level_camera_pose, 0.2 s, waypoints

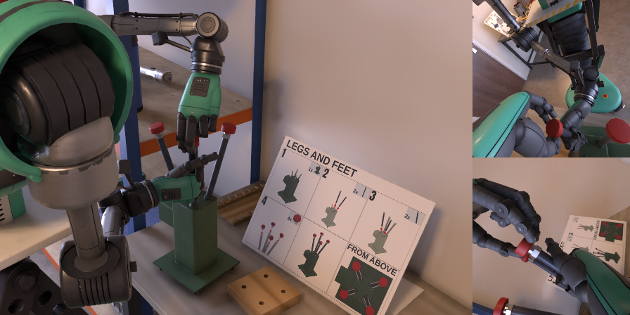R -70 578 1061, 35 -22 91, 94 9 -34, 0, tips 64 97 78, 22 43 57, 5 45 53, -12 44 53, -28 41 60. L -82 506 996, -3 98 21, 19 -20 96, 31, tips 12 -25 124, 23 -72 126, 6 -69 124, -9 -41 58, -22 -40 52. Base. Camera 897, 1 48 88, 100 -1 0
R482644515535478591594509466000t500500500i500500500m500500500r500500500l500500500 L479626499497598521519480596031t500500500i500500500m500500500r500500500l500500500 B500500500

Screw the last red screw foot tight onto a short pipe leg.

R482645515535480591594509466000t501498502i501503500m500502499r499501498l500500499 L479626499497598520435483574026t503497501i500506500m500497502r499500508l501501508 B500499500
